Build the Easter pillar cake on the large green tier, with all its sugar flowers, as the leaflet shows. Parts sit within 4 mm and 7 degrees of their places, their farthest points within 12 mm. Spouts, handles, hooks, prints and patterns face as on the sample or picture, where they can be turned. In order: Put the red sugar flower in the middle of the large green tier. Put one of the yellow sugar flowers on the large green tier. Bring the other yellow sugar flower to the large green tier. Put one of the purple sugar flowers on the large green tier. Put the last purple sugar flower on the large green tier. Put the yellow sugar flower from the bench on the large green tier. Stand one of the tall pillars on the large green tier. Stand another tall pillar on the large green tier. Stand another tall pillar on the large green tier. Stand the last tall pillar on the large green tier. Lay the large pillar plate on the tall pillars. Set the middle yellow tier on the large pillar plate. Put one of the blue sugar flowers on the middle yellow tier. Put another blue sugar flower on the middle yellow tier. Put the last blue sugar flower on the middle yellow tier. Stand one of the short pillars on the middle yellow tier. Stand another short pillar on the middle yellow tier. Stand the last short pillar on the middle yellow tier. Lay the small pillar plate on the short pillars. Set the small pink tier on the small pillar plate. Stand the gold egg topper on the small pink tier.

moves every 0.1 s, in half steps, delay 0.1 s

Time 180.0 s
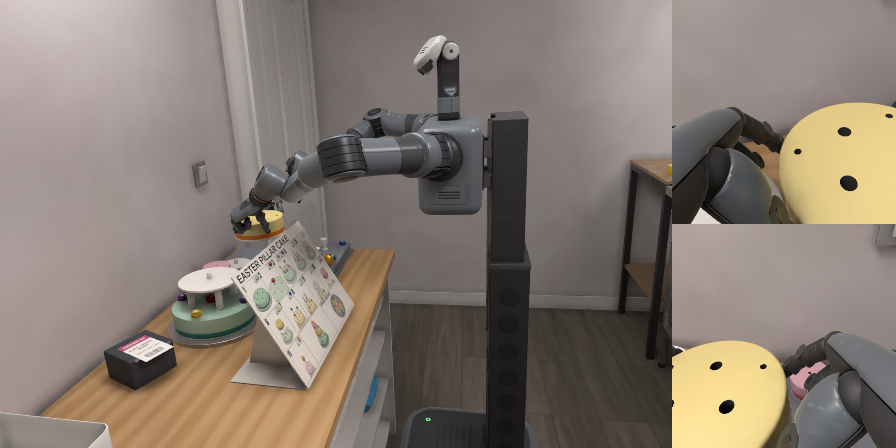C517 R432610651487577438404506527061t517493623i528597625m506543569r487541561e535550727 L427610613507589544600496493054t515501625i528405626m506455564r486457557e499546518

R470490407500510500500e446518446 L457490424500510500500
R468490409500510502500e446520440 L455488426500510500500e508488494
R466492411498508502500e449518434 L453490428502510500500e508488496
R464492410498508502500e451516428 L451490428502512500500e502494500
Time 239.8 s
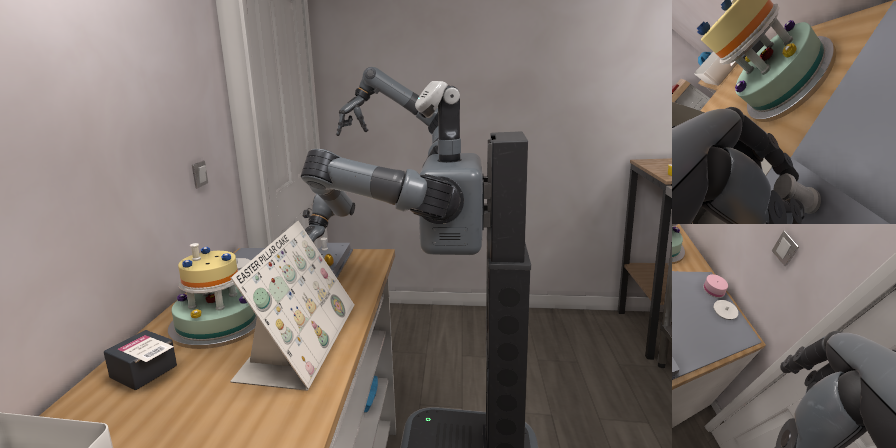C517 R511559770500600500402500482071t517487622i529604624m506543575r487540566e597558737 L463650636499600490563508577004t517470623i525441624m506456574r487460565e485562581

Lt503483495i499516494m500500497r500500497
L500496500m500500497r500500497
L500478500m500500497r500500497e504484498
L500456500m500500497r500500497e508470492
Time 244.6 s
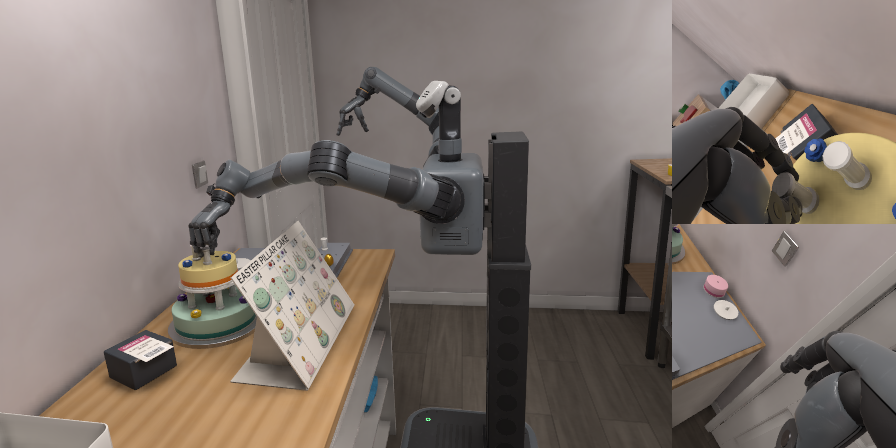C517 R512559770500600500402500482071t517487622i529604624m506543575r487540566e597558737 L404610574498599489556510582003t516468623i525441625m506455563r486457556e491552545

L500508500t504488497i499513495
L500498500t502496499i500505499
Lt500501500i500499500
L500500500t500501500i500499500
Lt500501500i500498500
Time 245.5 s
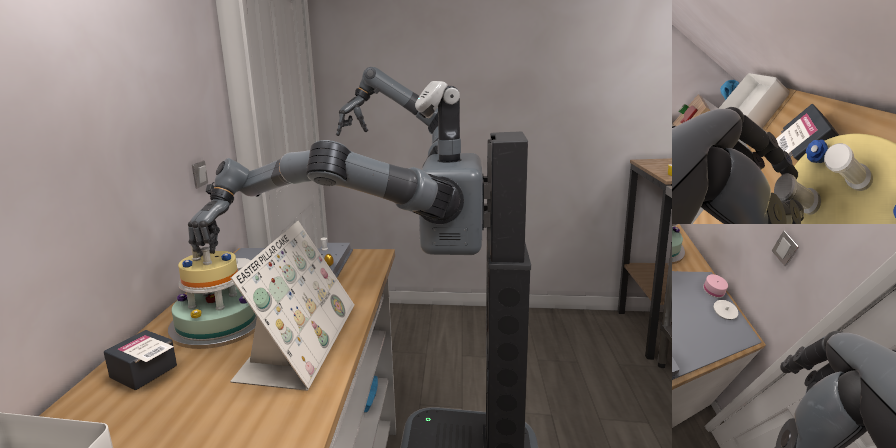C517 R511559770500600500402500482071t517487622i529604624m506543575r487540566e597558737 L404609574500599489557509582010t516472623i525436625m506455563r486457557e491552545

L513458521i500495500m500500506r500502507e508480510
L519478529500506500500t500501501i500499501m500500506r500501505e508480506
L521496533500514500500m500500505r500500503
L528510545500518498500i500501500m500500504r500500502
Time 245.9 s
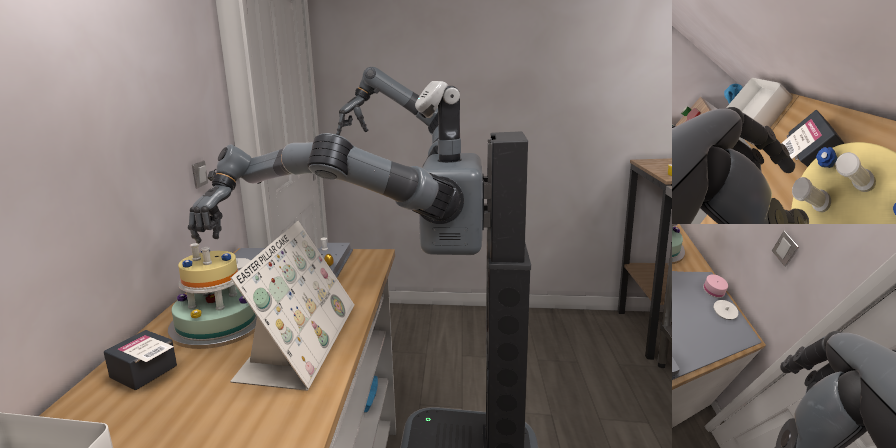C517 R511559770500600500402500482071t517487622i529604624m506543575r487540566e597558737 L406600578499599490558509581021t517480623i526428625m506456571r487460565e493548546

L537516564500522500500t500499500
L549522582500526500500
L556526596500528500500e499492516
L560528603500530498500e497490524
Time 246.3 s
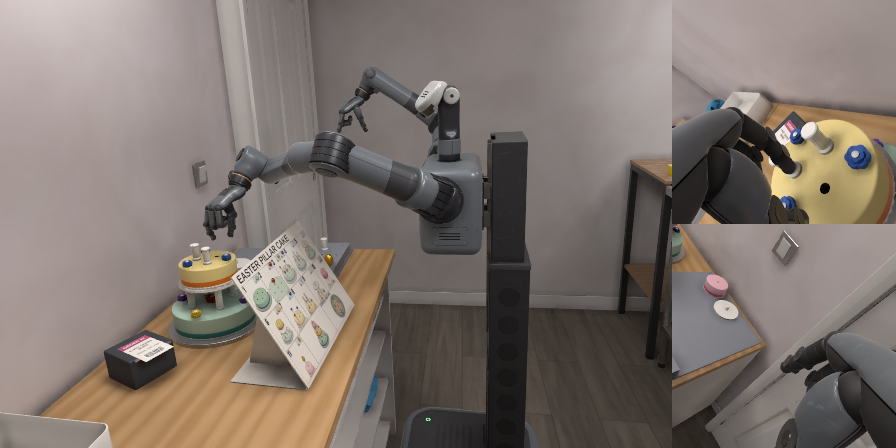C517 R511559770500600500402500482071t517487622i529604624m506543575r487540566e597558737 L414604591498599490571509570019t517479624i526429625m506456575r487460566e493547545

L562528603500530498500e495494528
L562528601502530500500e493498532
L562530601502532500500e492500538
L560528601500532498500e492500544
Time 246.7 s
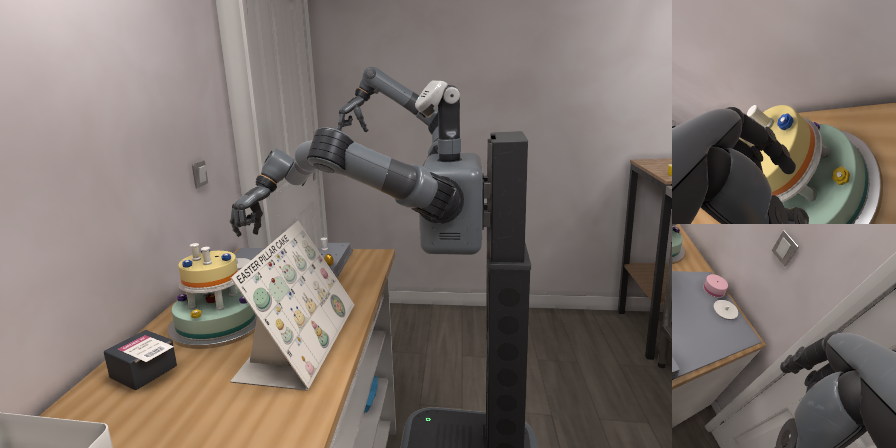C517 R511559770500600500402500482071t517487622i529604624m506543575r487540566e597558737 L428610614495599490585509552019t517478624i526429625m506456575r487460566e492546552

L560526603500530498500e490504550
L562528603502530500500e492504554
L562530601502532500500e494506556
L560528601500532498500e494510560
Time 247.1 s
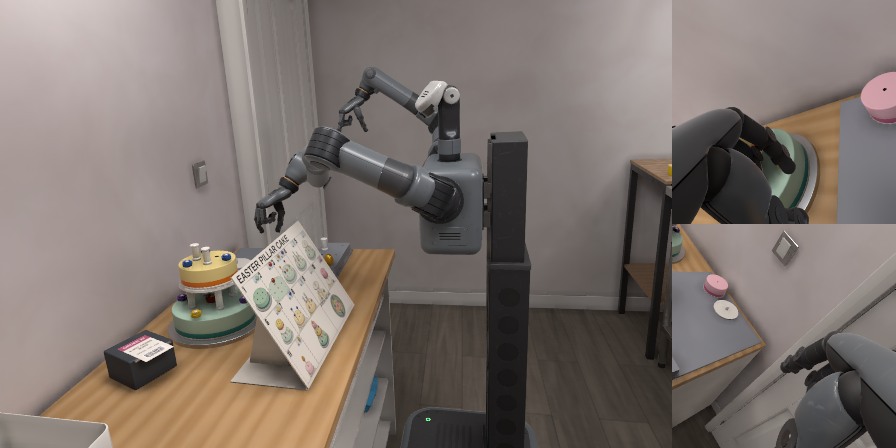C517 R511559770500600500402500482071t517487622i529604624m506543575r487540566e597558737 L441616636494599491595509531019t517478624i526429625m506456575r487460566e490546562

L560528601500530498500e495514564
L560528603502530500500e499514566
L562528601502530500500e503516566
L562528601502530500500e505520568
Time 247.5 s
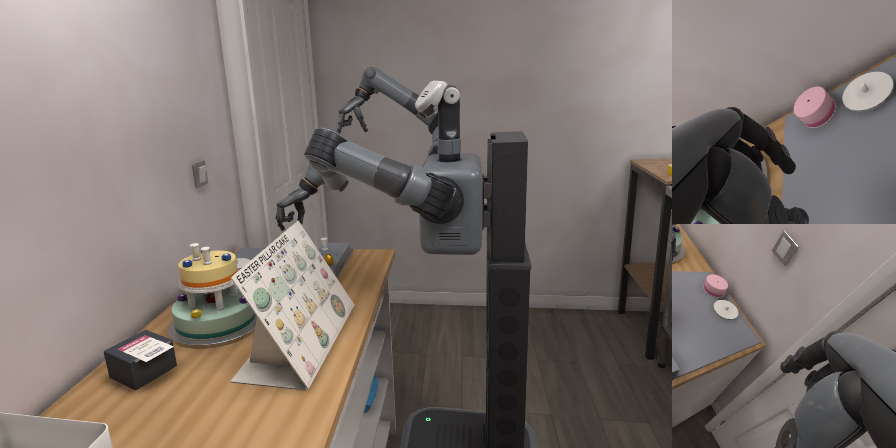C517 R511559770500600500402500482071t517487622i529604624m506543575r487540566e597558737 L454622659492599493599508508019t517478624i526429625m506456575r487460566e490549577

L560528601502532500500e509522568
L556528594502532498500e511522563
L553526584500530498500e512524555
L541522566502528500500e510520540
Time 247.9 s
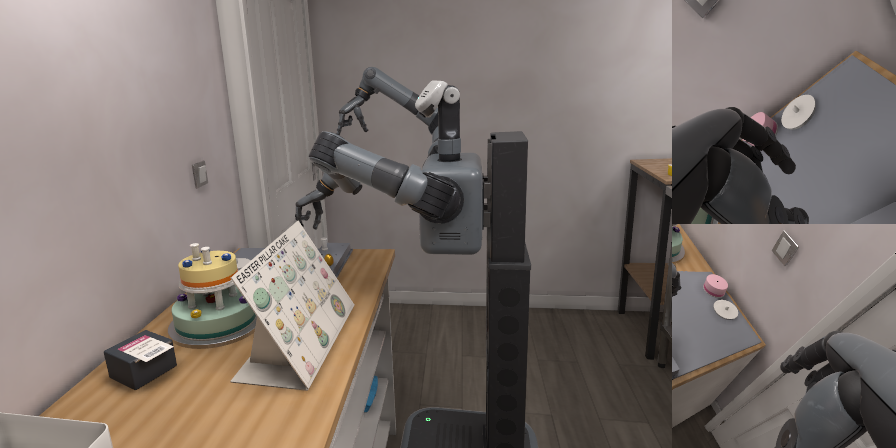C517 R511559770500600500402500482071t517487622i529604624m506543575r487540566e597558737 L467629680491600495599508485019t517478624i526429625m506456575r487460566e492553592

L530520549502524500500
L524524543502516500500
L524534541
L517540529
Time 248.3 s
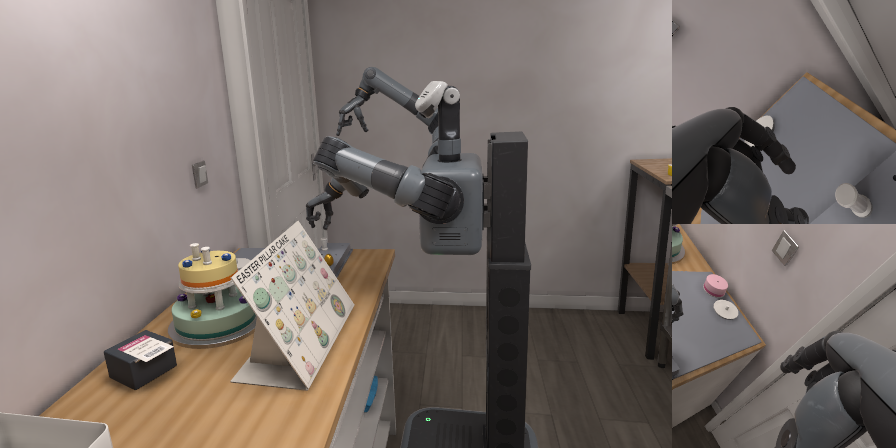C517 R511559770500600500402500482071t517487622i529604624m506543575r487540566e597558737 L475634693491600497594508468019t517478624i526429625m506456575r487460566e494558600

L509538516
L504522506
L502508500
hold
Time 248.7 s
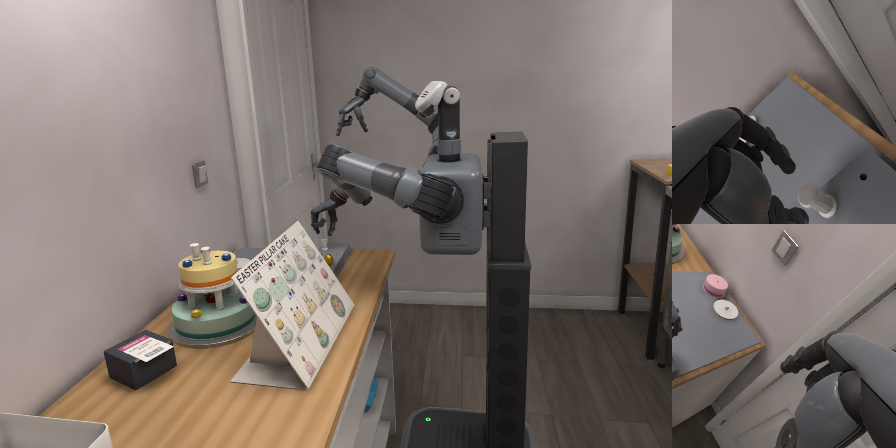C517 R511559770500600499402500482071t517487622i529604624m506543575r487540566e597558737 L478641698491600497594508468019t517478624i526429625m506456575r487460566e495563605

hold
L498514502
L496528506e504512512
L498532504
